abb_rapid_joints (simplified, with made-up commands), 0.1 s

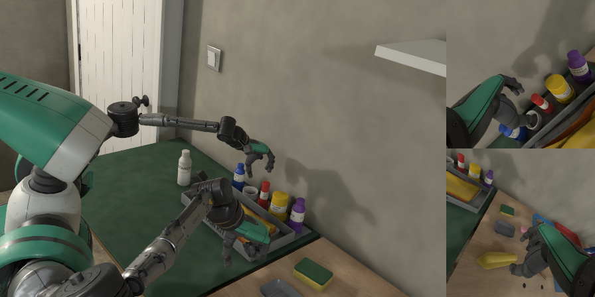R joints -19 126 52 124 96 -62 54, 461 -150 220, 0 0 -100, 98 19 0, 38, tips 15 10 124, 15 83 125, 6 43 75, -10 40 66, -21 39 59. L joints 108 58 -95 85 58 -59 49, 677 355 142, 20 9 -98, -95 -21 -22, 53, tips 15 -11 125, 24 -79 125, 7 -80 125, -10 -40 61, -22 -40 55. Torso joints 223. Base. Camera 170 -845 850, 26 86 -44, 96 -24 11
T_ROB_R: MoveAbsJ [-19.4,126.1,51.6,123.5,96.5,-61.9,53.9], v10, fine, tool0;
T_ROB_R: g_MoveTo 37.8;
T_ROB_R: Set_thumb [15.0,10.4,124.2];
T_ROB_R: Set_index [14.6,83.1,124.9];
T_ROB_R: Set_middle [5.7,43.4,74.6];
T_ROB_R: Set_ring [-9.8,40.4,65.8];
T_ROB_R: Set_little [-21.4,39.0,59.4];
T_ROB_L: MoveAbsJ [108.4,58.1,-95.2,85.4,57.7,-58.7,49.0], v10, fine, tool0;
T_ROB_L: g_MoveTo 53.2;
T_ROB_L: Set_thumb [15.2,-11.4,124.8];
T_ROB_L: Set_index [24.2,-78.8,125.4];
T_ROB_L: Set_middle [6.8,-80.2,125.5];
T_ROB_L: Set_ring [-10.2,-39.8,61.1];
T_ROB_L: Set_little [-22.1,-40.3,54.7];
Set_torso [223.1];
Set_base [0.0,0.0,0.0];

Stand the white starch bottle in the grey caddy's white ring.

T_ROB_R: MoveAbsJ [-19.3,126.0,51.6,123.5,96.6,-62.0,53.9], v10, fine, tool0;
T_ROB_R: g_MoveTo 37.5;
T_ROB_R: Set_thumb [15.0,11.1,124.2];
T_ROB_R: Set_middle [5.7,43.4,74.7];
T_ROB_R: Set_ring [-9.8,40.4,65.5];
T_ROB_R: Set_little [-21.2,39.5,59.6];
T_ROB_L: MoveAbsJ [110.6,67.3,-95.3,94.9,56.9,-63.6,52.5], v400, fine, tool0;
T_ROB_L: g_MoveTo 64.9;
T_ROB_L: Set_thumb [15.2,-7.4,124.8];
T_ROB_L: Set_index [23.4,-85.9,125.3];
T_ROB_L: Set_middle [6.8,-86.1,125.1];
T_ROB_L: Set_ring [-10.2,-39.8,63.1];
T_ROB_L: Set_little [-22.1,-40.4,57.7];
